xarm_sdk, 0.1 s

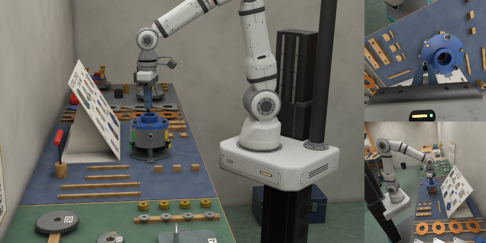R 373 -246 158, -1 1 -100, 83 55 0, 12. Base. Camera 1477 1013 611, -68 -67 -29, -71 71 1
arm.set_servo_cartesian([373.4, -245.5, 158.1, -180.0, -0.6, 123.6])
arm.set_gripper_position(89)
base.move(0.0, 0.0, 0.0)

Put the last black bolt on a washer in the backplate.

arm.set_servo_cartesian([373.2, -245.2, 157.5, -179.7, -0.5, 123.6])
arm.set_gripper_position(1)
base.move(-0.1, 0.0, 0.0)
